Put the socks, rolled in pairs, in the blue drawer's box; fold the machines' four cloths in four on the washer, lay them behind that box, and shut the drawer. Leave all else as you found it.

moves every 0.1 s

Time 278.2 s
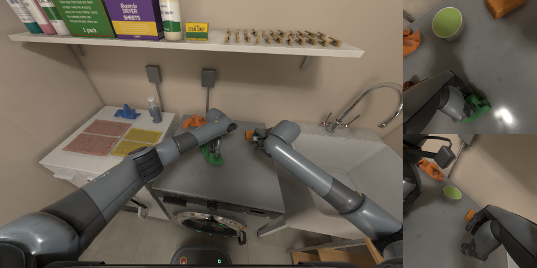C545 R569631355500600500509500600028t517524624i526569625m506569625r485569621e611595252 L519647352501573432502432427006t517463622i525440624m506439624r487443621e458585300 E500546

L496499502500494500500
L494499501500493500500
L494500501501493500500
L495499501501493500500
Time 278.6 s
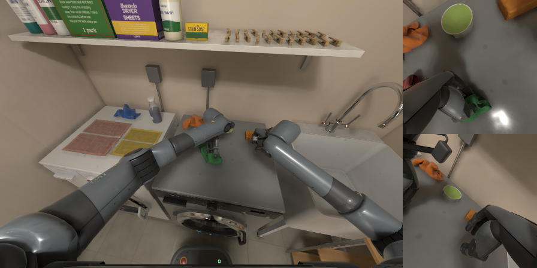C545 R569631354500600500509500600028t517524624i526569625m506569625r485569621e611595252 L517647353508574433509432427006t517463622i525440624m506439624r487443621e454587300 E500546

L496499501500493500500
L495500501500492500500
L495500501501493500500
L497499500501496500500
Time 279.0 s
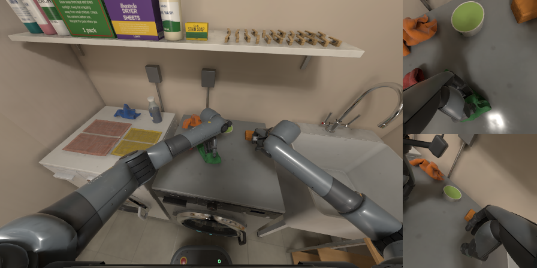C545 R569631354500600500509500600028t517524624i526569625m506569625r485569621e611595252 L516647354515574434516433428006t517463622i525440624m506439624r487443621e451589299 E500546

hold
L500500500
hold
Lt502489497
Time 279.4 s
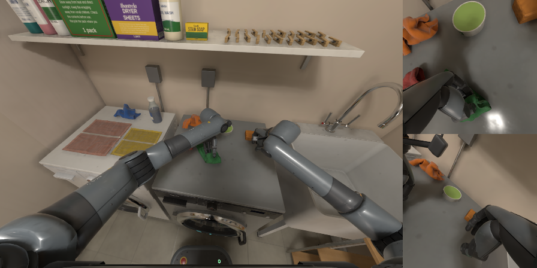C545 R569631354500600500509500600028t517524624i526569625m506569625r485569621e611595252 L516647354516574435517433428006t517463622i525440624m506439624r487443621e450589299 E500546

L500499500t501494498i500503499m500501499r500499500
Lt501503500i500498500m500498500r499494500
L500499500t500509501i501494501m500495501r499492499
L500499500t500510502i501494501
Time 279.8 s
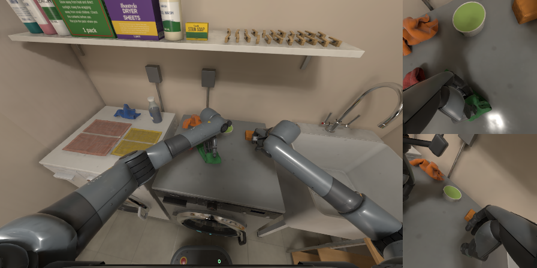C545 R569631354500600500509500600028t517524624i526569625m506569625r485569621e611595252 L516647354516574435517433428012t517466622i525438624m506437624r486438621e451589299 E500546

L499499500505499502500t500509502r500496500
L499499501511498503500t500504500m500499500
L499500501513498503500t500501500
L499500501513498503500t500499500
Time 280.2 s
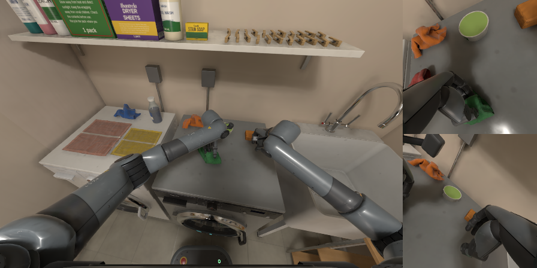C545 R569631355500600500509500600028t517524624i526569625m506569625r485569621e611595252 L515647355514584447522446419023t517474624i525434625m506434625r486434621e447591298 E500546

L499500502513499504500t500499500
L500500502513500504500
L500500502512500503500
L500500502511500503500e492500499
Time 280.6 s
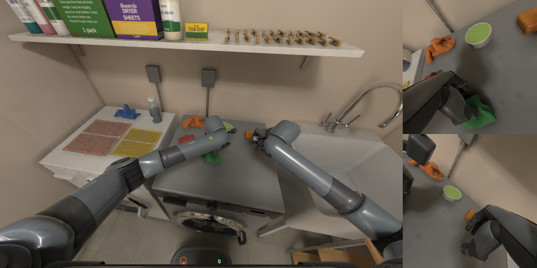C545 R569631354500600500509500600028t517524624i526569625m506569625r485569621e611595252 L515647356510593464525463410022t517473624i525434625m506434625r486434621e443594296 E500546

L498500503510500503500
L498500504509500502500t500501500m500499500r500499500
L499501504508500502500
L499501503507500502500t500502500i500498500m500498500r500498500
